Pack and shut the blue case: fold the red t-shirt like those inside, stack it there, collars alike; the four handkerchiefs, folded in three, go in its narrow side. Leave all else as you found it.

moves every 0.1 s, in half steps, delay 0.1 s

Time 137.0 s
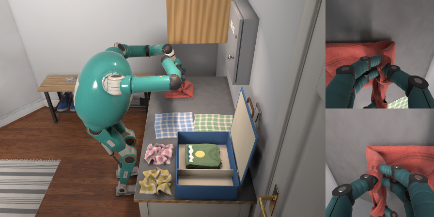C536 R520772686544589513410543509000t500493646i512507645m488506647e506716605 L522772716543590489590457496000t500509646i512496647m488493647e459747779

R473522499499502493500 L473520499499500493500
R476520498498500495500 L477522501500500496500
R477522501498500495500 L477522501500500496500
R477520501499500493500 L475520500499500493500
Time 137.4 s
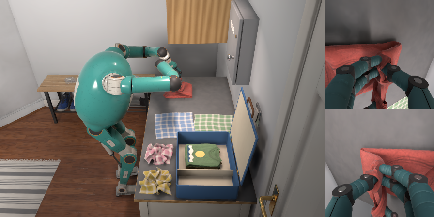C536 R515776686549586512413548509000t500493646i512507645m488506647e506719607 L517776716548587489588452497000t500509646i512496647m488493647e453750782

R475522500499502493500 L475522500499500493500
R478524499 L478524502500500496500
R479526500500500496500 L481526501500500496500
R480528498500500496500 L479528500498500495500
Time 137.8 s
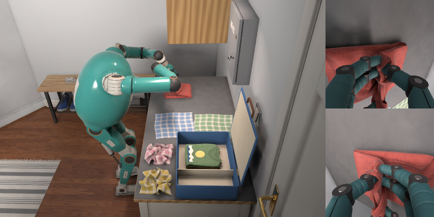C536 R510781686553584511415552510000t500493646i512507645m488506647e505722610 L512781716552585489585448497000t500509646i512496646m488493647e447753785

R479526500500500496500 L481526501
R488516500 L488516500499500497500
R497504501
hold
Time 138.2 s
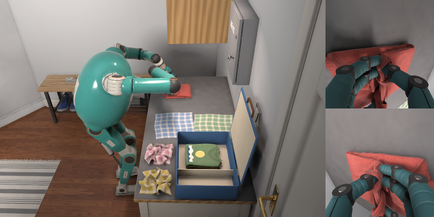C536 R507786686555583512417554510000t500493646i512507644m488506647e505726612 L508786716554583488584445497000t500509646i512496647m488493647e442756786

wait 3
R501500498
R505500496
R505500496
R504500497
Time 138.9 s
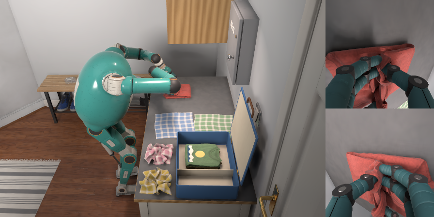C536 R507786686555583511416554510000t500493646i512507644m488506647e505726612 L509786716554583488584445497000t500509646i512496647m488493647e442756786

hold
hold
R498500499
R491502500501500498500 L495502502501500498500
R485504498502500497500 L487506502500500496500
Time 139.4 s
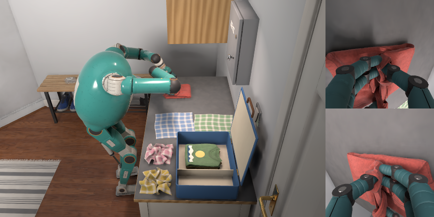C536 R507786685555583511416554510000t500493646i512507644m488506647e505725612 L509786716554583488584445497000t500509646i512496647m488493647e442756786

R482506499501500494500 L485508503500500496500
R482506499 L486506504500500496500
R489504499501500498500 L492502502
hold
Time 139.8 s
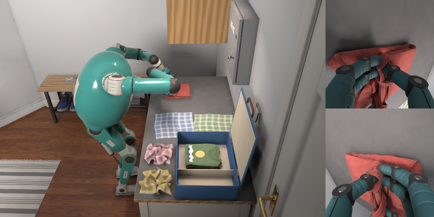C536 R504787685558581512418557510000t500493646i512507644m488506647e505727613 L506787716557582488582443497000t500509646i512496647m488493647e438757787

hold
hold
Rt500529481i500482491m500478487 L499500502t500480490i500513493m500515493
Rt500510492i500497497m500495495 Lt500496496i500499498m500501497
Rt500487499i500515502m500515500 Lt500514499i500482500m500484499
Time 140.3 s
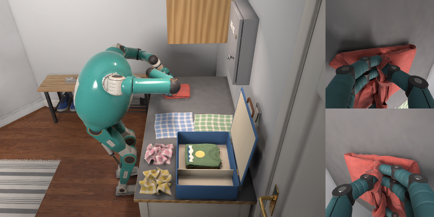C536 R504787685558581513418557510000t500493646i512507645m488506646e505727613 L505787717557581488582443497000t500509646i512496647m488493647e438757788

Rt500479500i500521502m500522500 Lt500520500i500477500m500479500
Rt500476501i500522502m500523501 Lt500522501i500478501m500479501
Rt500486501i500512501m500513501 Lt500511500i500488500m500489500
Rt500496500i500504500m500504500 Lt500503500i500496500m500496500
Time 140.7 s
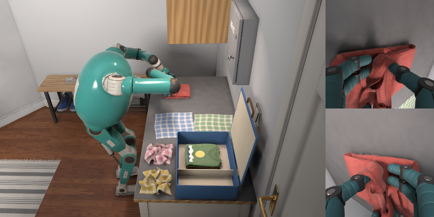C536 R504787685558581513418557510032t500475645i512525646m488524646e505727613 L505787717557581488582443497033t500526646i512476647m488476647e438756788

hold
Rt500504499i500497499m500497499
R497498501t500509498i500492499m500492499 L500498500
Rt500513497i500489498m500489498
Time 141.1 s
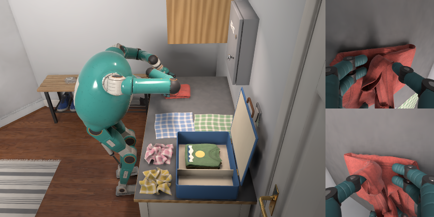C536 R504787685558581513418557510038t500472645i512527646m488527646e505727613 L505787717557581488582443497041t500529645i512472646m488471647e438756788

Rt500509498i500492499m500492499 L500498500
R500498500t500493502i500506501m500506501 L498498499
R497496501 L496498500
R496496500 L495496502
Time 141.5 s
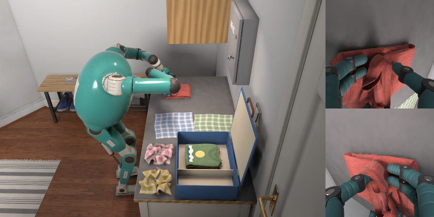C536 R503786685558581513418557510028t500477644i512523646m488522646e505727613 L505786717557581488582443497041t500529645i512472646m488471647e438756788

R493498501 L495496502
R495498502 L496498500
R496496500 L494498499
R496496500499500502500 L493496501501500503500
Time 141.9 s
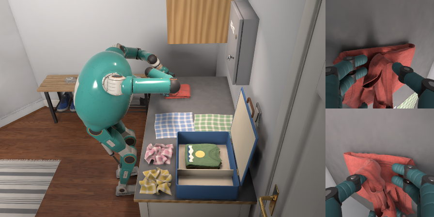C536 R502786685558581513418557510039t500472645i512528646m488528646e505727614 L504786717557581488582442497041t500529645i512472646m488471647e437756788

R494494499502500505500 L493496501501500507500
R493494501501500510500 L495494502501500510500
R493496501500498512500 L495494502500500512500
R495496502500498512500 L493496501500500512500
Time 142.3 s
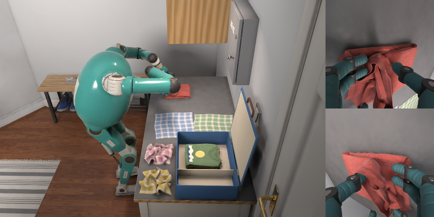C536 R500785685554583513416553510039t500471645i512528646m488528646e505726613 L502785717552584489585447497041t500529645i512472646m488471647e439755788

R493494501500500512500 L493496501500500512500
L496496500
R498498499501500503500 L498496499500500504500
R500500500
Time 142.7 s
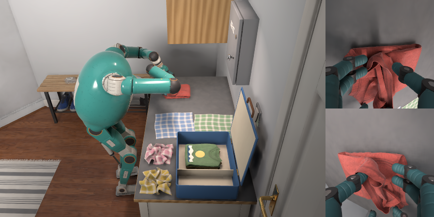C536 R499784685548587514412547510039t500471645i512528646m488528646e505726612 L501784717547588489588453497041t500529645i512472646m488471647e441753788

L500500500
hold
hold
hold
hold
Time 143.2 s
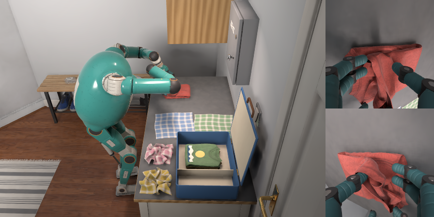C536 R499784685548587514412547510039t500471645i512528646m488528646e505726612 L501784717546588489588453497041t500529645i512472646m488471647e441753788

hold
R495504502499498511500 L495502502501500510500
R488506500500498521500 L490506501503502520500
R488506500500498525500 L488508500503502524500
R487506502502496526500 L486508501503502524500
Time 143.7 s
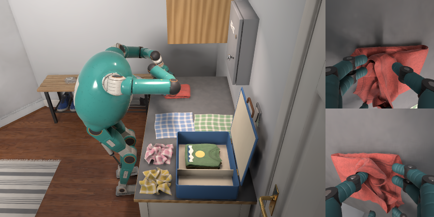C536 R497785686539591514408538509039t500471645i512528646m488528646e505727610 L499785717538592489592462495040t500529645i512472646m488471647e443753787

R487508502502496526500 L487506502503500524500
R487508499501498523500 L487506502501500523500
R486506501502498522500 L486506501501500523500e516488495
R483506502500498521500 L484506500502502522500e516482500
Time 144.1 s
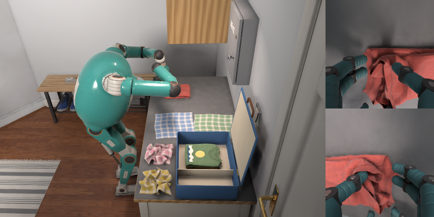C536 R494786686522596515402521508039t500471645i512528646m488528646e505729607 L496787717521597490598479495040t500529645i512472646m488471647e447752785

R483506502501498519500 L484506500501502519500e513482501
R484506500501498519500 L483506502501500519500e511484501
R486504501501498519500 L485504503501500519500e511482501
R484504500502498517500 L485504503502500517500e511482501
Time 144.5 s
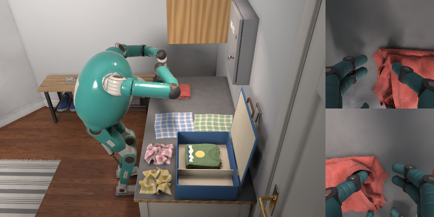C536 R490788686507598516400506506039t500471645i512528646m488528646e505731605 L492788718506599491600493494040t500529645i512472646m488471647e450748785

R483504502500500512500 L483502502500500512500e505484503
R481502501501500507500 L481500501501500507500e498484508
R481500501 L478500502
R479500500501500503500 L479500500501500503500
